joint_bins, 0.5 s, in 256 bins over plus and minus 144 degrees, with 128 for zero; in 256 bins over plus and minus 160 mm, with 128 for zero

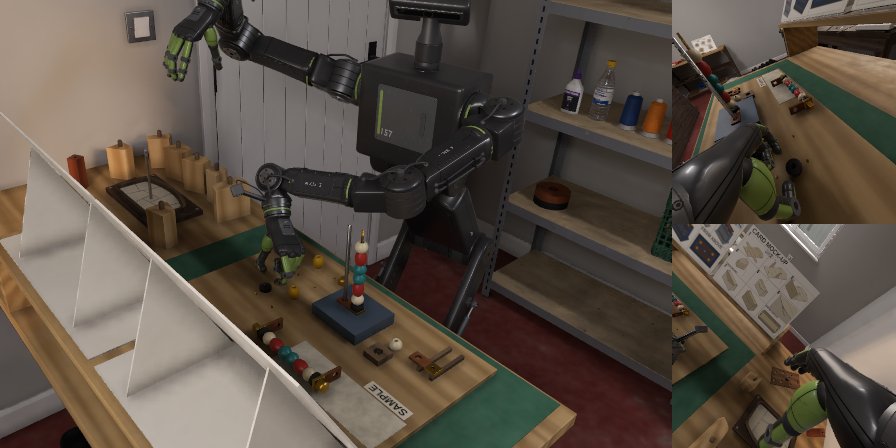R joints 122 71 -74 103 -89 101 -148, 417 -365 402, 0 0 -100, 100 0 0, 96, tips 15 -12 123, 21 106 124, 4 106 125, -13 107 122, -28 104 102. L joints 74 -9 -92 67 40 -110 154, 533 -47 33, 34 -7 -94, -25 -97 -2, 25, tips 16 -19 106, 16 -74 108, 7 -44 74, -10 -40 66, -21 -39 60. Torso joints 424. Base. Camera 1345 712 817, -70 -51 -50, -61 79 5

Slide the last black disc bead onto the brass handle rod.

128 128 128 128 128 128 128 255 128 128 128 128 128 128 128 128 128 128 128 128 128 128 128 126 126 127 123 127 132 127 66 128 128 128 128 128 128 128 128 128 128 128 128 128 128 128 128 128 128 128
